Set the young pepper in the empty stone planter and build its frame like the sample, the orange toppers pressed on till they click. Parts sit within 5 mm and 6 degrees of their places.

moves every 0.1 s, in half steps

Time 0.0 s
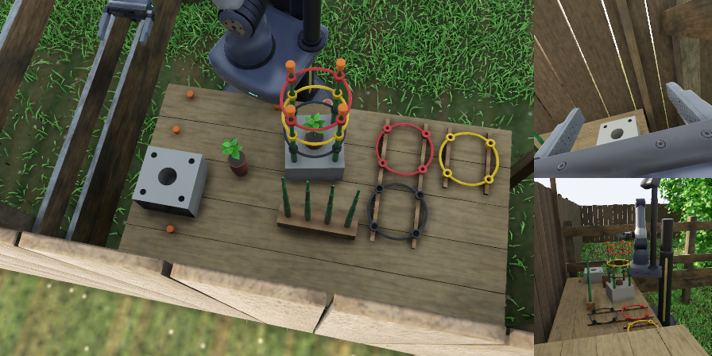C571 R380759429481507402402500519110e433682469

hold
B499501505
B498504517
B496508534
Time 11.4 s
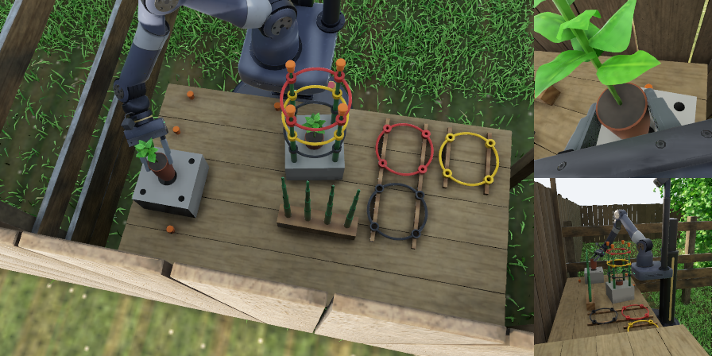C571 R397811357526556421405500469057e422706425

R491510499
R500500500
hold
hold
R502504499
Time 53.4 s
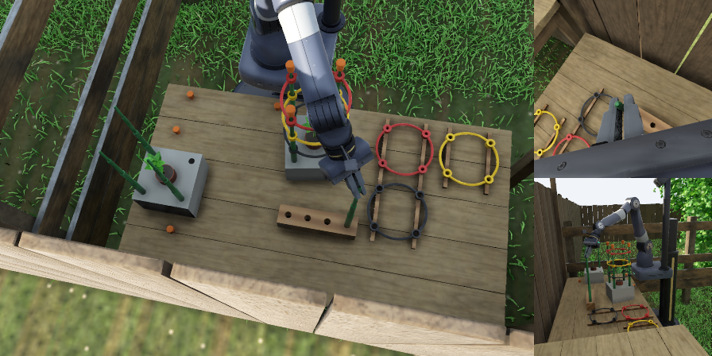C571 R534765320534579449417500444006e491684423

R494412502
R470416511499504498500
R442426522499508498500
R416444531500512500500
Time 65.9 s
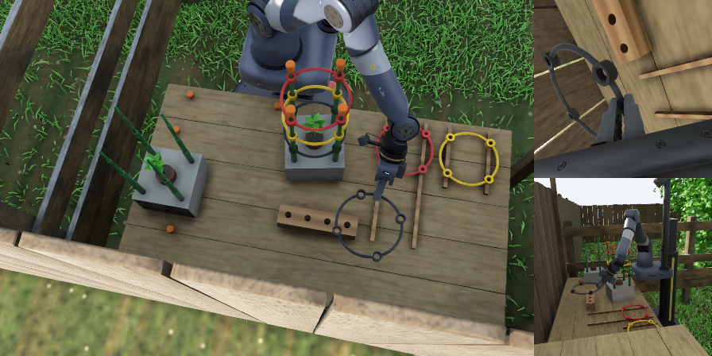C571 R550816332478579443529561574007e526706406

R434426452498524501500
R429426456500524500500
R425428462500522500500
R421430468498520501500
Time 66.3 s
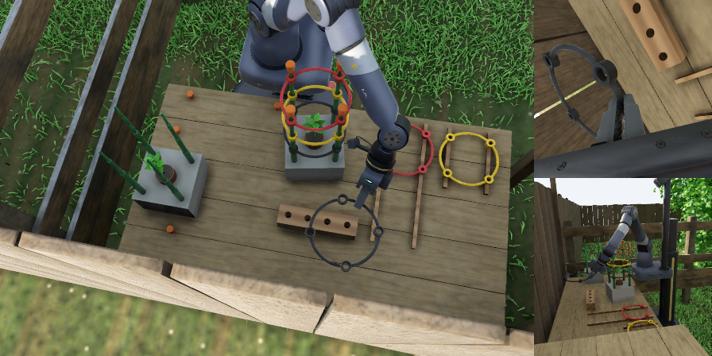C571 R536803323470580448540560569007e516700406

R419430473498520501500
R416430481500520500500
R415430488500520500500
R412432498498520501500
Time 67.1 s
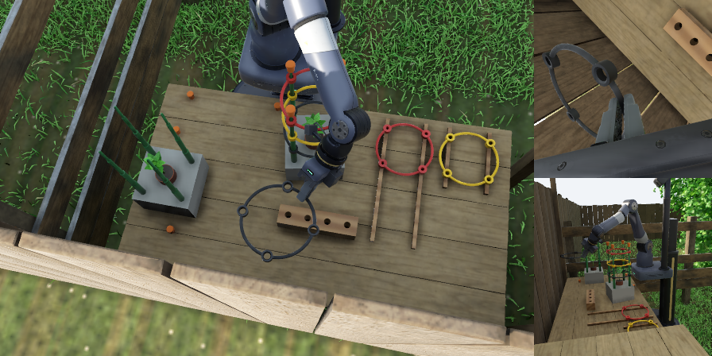C571 R497772321455579459559561553007e497688415

R410442534498520501500
R410444538500518500500
R410444540501518502500
R411446542501520502500
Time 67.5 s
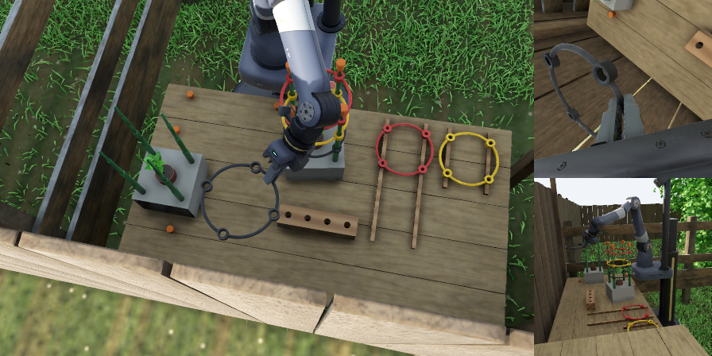C571 R478760329450579465566561544007e489683425

R412448544500520500500
R411452546500520500500
R407454548501520502500
R407460548501520502500
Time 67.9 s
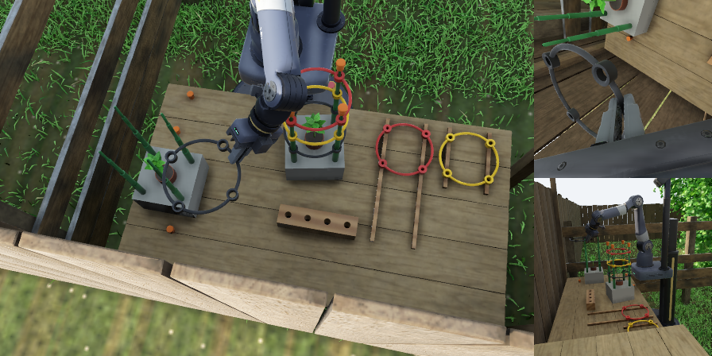C571 R458750338445579473571561534007e483680434

R405466549500520500500
R406474550498520501500
R405482553499522503500
R405490553501524502500
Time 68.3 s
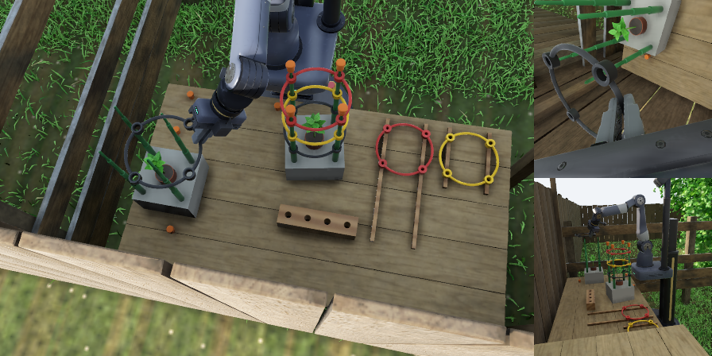C571 R437745349442579482576561522007e480678441

R404496551500524500500
R412506548500524500500
R424514545501522502500
R445524534501518502500
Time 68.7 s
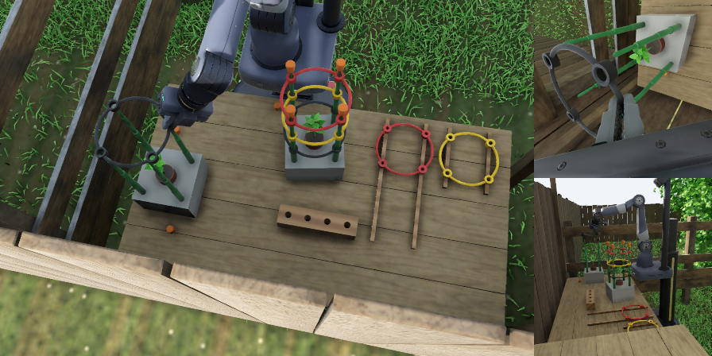C571 R420747359440579492579561509007e478678442

R465530521501514502500
R482520510
R494506502500502500500
hold
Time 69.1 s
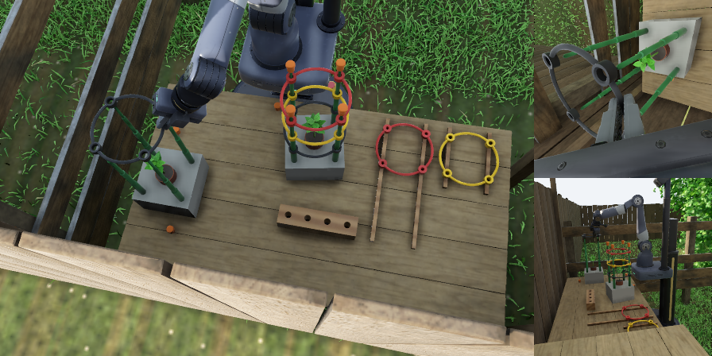C571 R416751360439579495579561506007e476678441

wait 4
R503500501
hold
R500498500
hold
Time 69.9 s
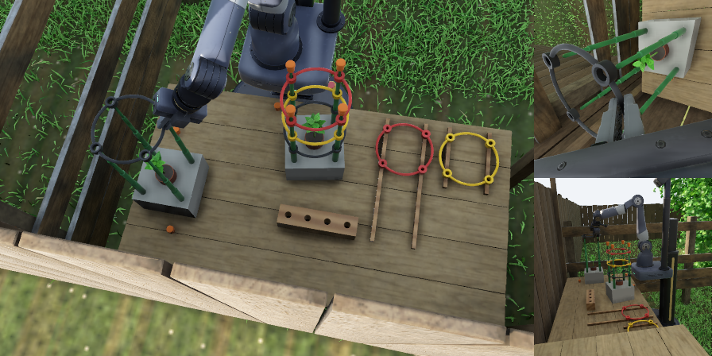C571 R417751360439579495579561506007e476679441

hold
R498510501
R497520499498502501500
R497524499
R498524501
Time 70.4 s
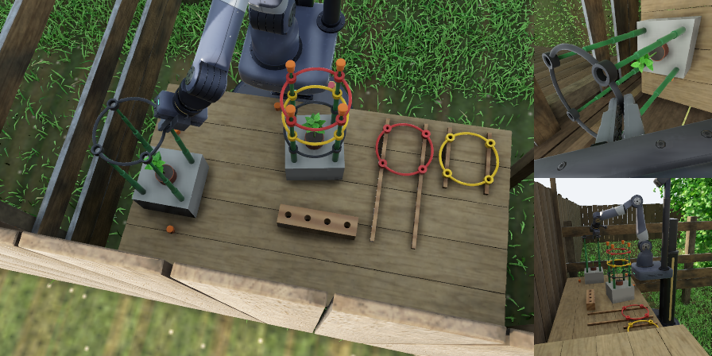C571 R416755360439579495579561505007e476679439

R501536502
R501550502
R500564500
R498570501
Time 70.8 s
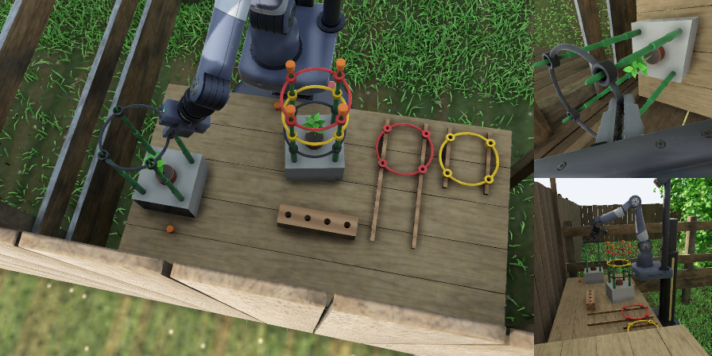C571 R416765360439579495579561505007e475680435

R501574502
R501576502
R500576500
R498574501
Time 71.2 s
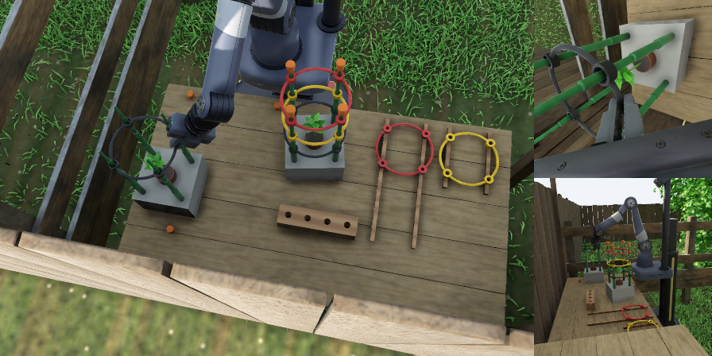C571 R416782360439579495579561505007e472682427

R501576502
R501576502
R501574502
R499574503
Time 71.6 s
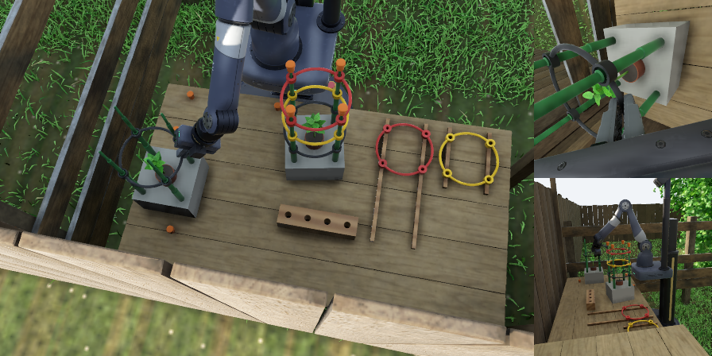C571 R416798360439579495579561505007e468687416

R501572502
R501568502
R500554500
R498536501
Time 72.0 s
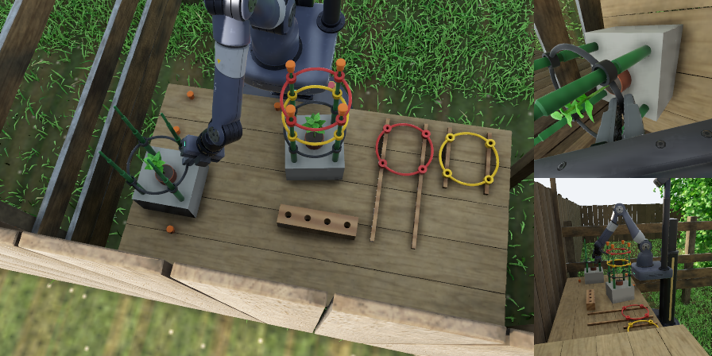C571 R416813360439579496579561505007e465694406

R501518502
R501506502
hold
hold
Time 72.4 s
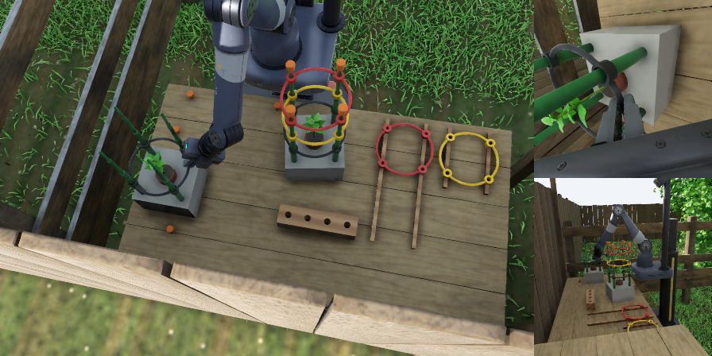C571 R416815360439579496579561505007e465695404

hold
R499500503499500498512
hold
hold
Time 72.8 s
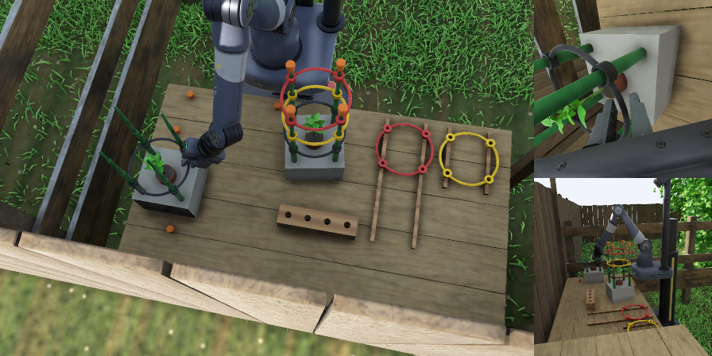C571 R416815361439579495579561505019e464695404

R500498500
R507488501
R520472502501500502500
R539460499507498501500
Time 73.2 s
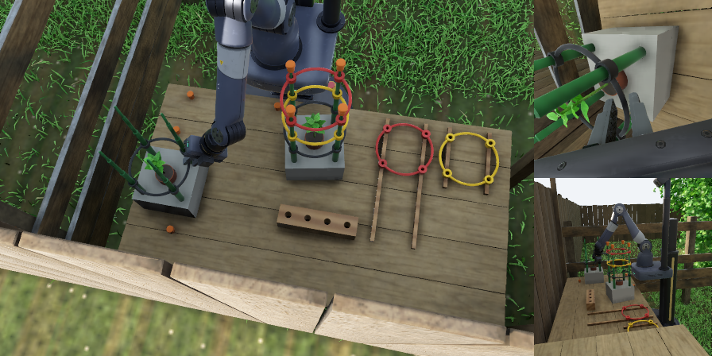C571 R419811361439579496579561505019e466693406

R557456491517492499500
R569460484527488497500
R578468478533486495500
R584476473534484492500
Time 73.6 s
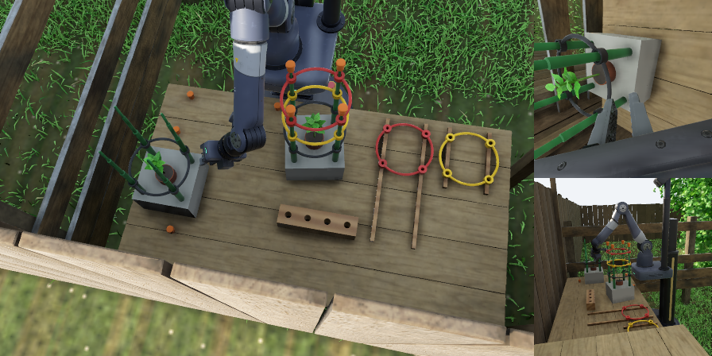C571 R435803357440580506579557525019e474691408

R587482470533484490500
R589486469532484489500
R593486469532482489500
R599488473532482489500
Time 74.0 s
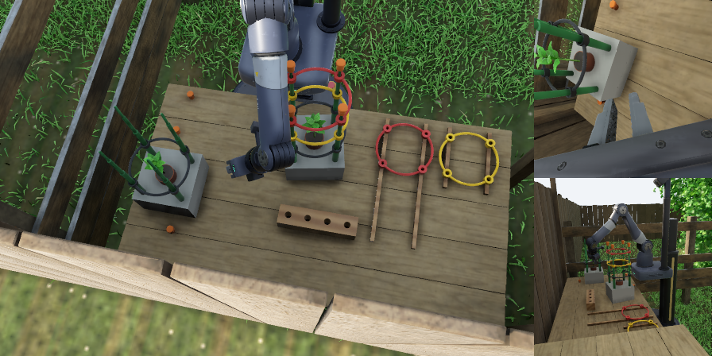C571 R455800350445581519578542547019e483694402

R605490475530480489500
R605492477526480489500
R607492481522480491500
R607494487520480491500
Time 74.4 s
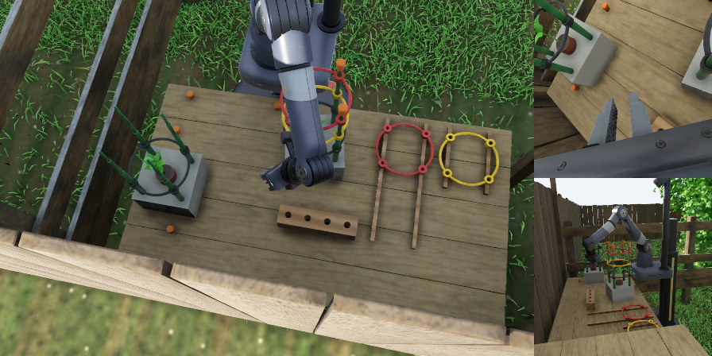C571 R479798345447581526571526565019e493699397

R609498491518480492500
R607502496515480494500
R608504500511478495500
R607508507507478497500
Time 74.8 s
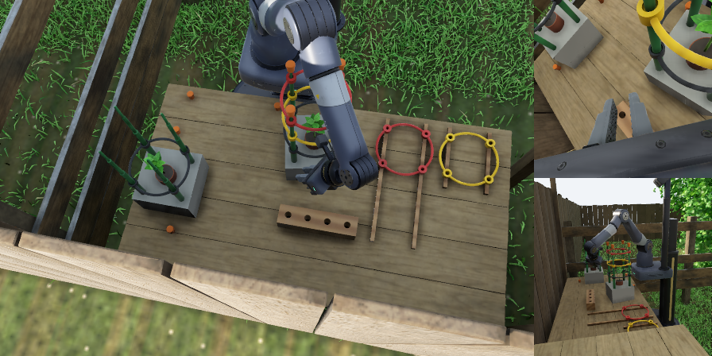C571 R503799345445580526560516578019e505704395

R607512511504478498500
R601518518500478500500
R600522525496478502500
R596526531494478500500
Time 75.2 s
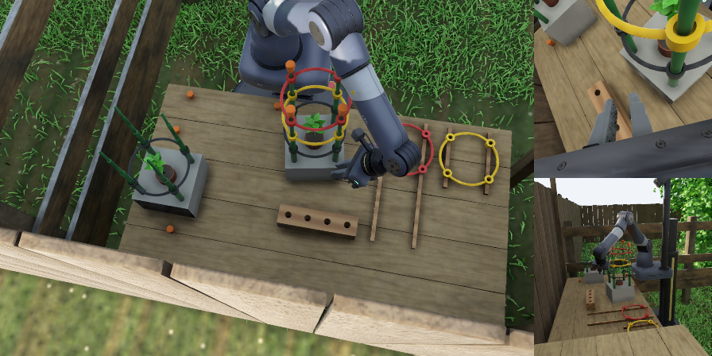C571 R525804349441579516546517587019e518709397

R595530536491476499500
R592532539487474499500
R590534543484474498500
R591534546483474496500
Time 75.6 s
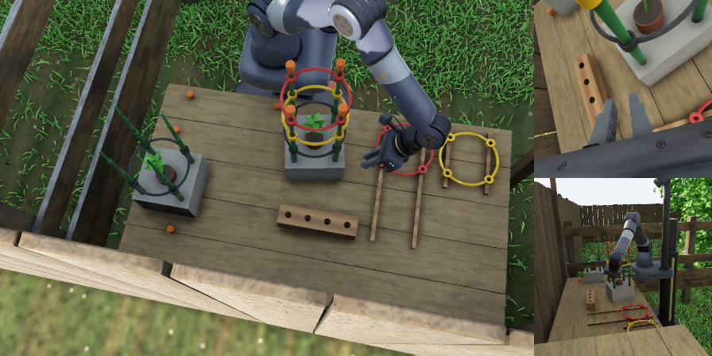C571 R546811358440580496529526592019e531711405

R589534547485476495500
R587534548484476494500
R586536550482474493500
R587536552483474490500
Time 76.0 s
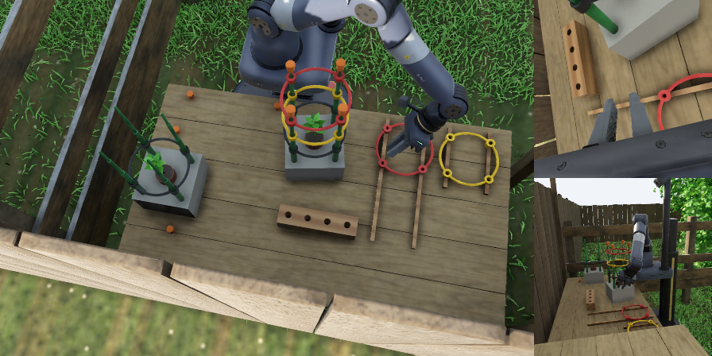C571 R565819369446581475512537592019e542713415

R589534551482476488500
R589534551483478485500
R588534554484476483500
R589534556483476481500
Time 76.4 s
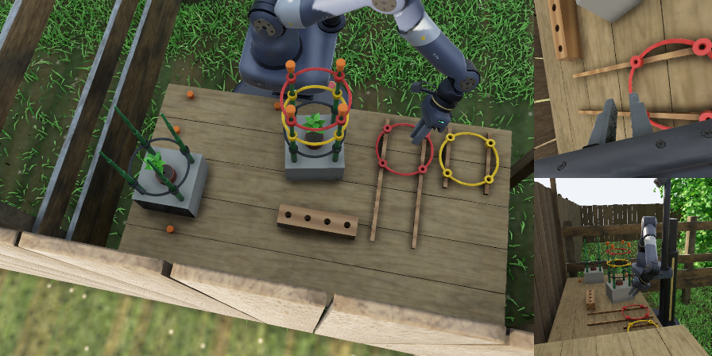C571 R585827381462581456501548588019e551717426

R589536558485478480500
R591536555487478479500
R591538557488478477500
R589538558489478474500
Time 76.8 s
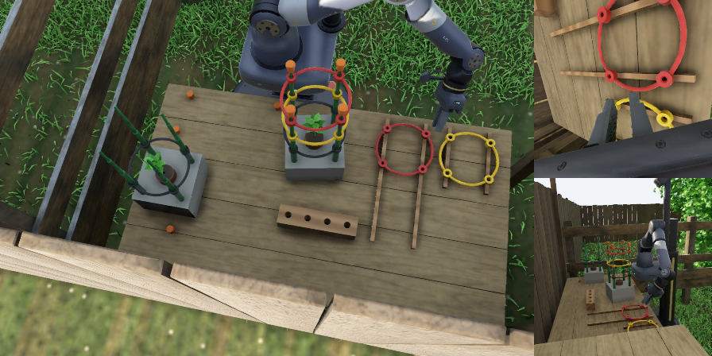C571 R604835394482581444496556582019e558723437

R589538556493478473500
R586542550495478472500
R581544542495478472500
R568544528496482476500
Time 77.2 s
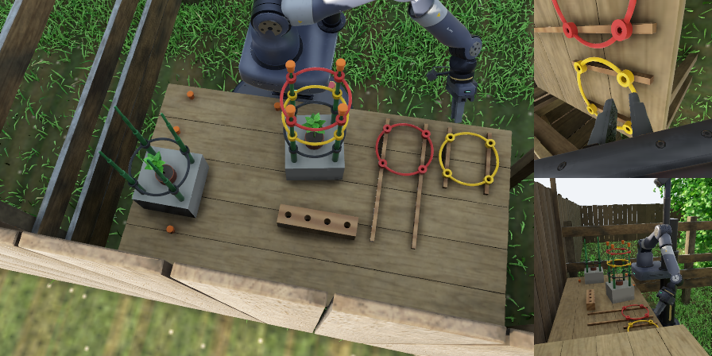C571 R623844404508579439495561579019e564731444

R550540511499486481500
R530528500499490487500
R510512498
R499502498501498497500
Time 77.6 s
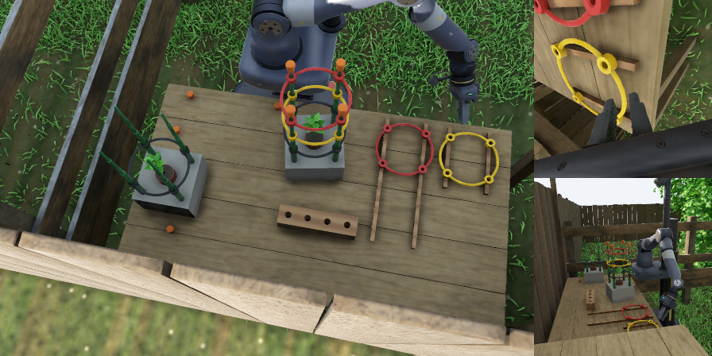C571 R628850405517578440495562578019e566736445

R497498499
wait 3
R497498499
hold
R497498499
hold
hold
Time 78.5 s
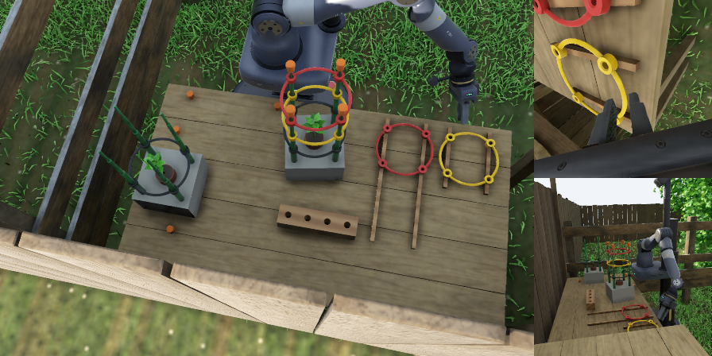C571 R628849405517578440495561579019e566736445

R499514487
R503528475499500498500
R503534471
R504532474
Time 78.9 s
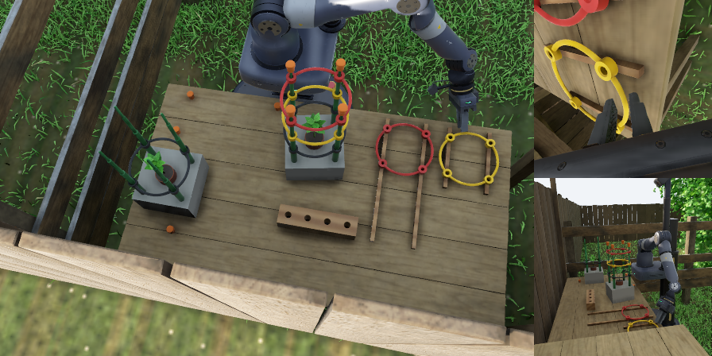C571 R629855400517578440495562579019e567740442

R504528479
R504520483
R501508491
hold
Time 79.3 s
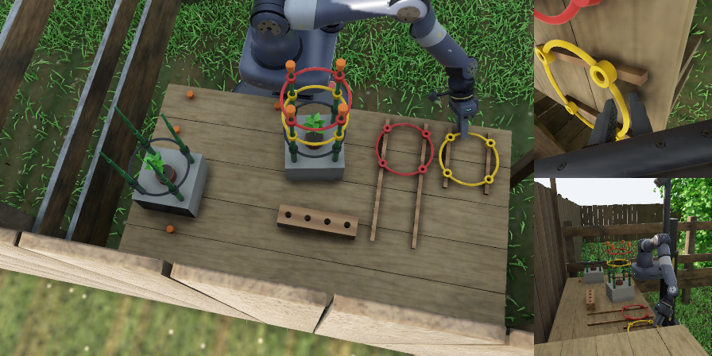C571 R630859397518578440495562578019e568745440

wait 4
R500500500
hold
R498500501
hold
R498498501
R498498501500500500481
